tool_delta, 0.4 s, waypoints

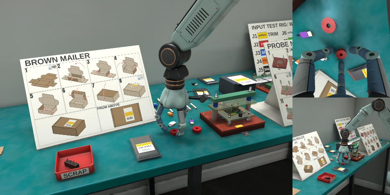R 76 399 659, 0 100 0, -68 0 -73, 47, tips 0 -32 146, 27 16 146, -27 16 146. Base. Camera 424, -2 39 92, 100 5 0

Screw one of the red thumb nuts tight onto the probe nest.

R500500508500500500484t500504500i495497500m505497500
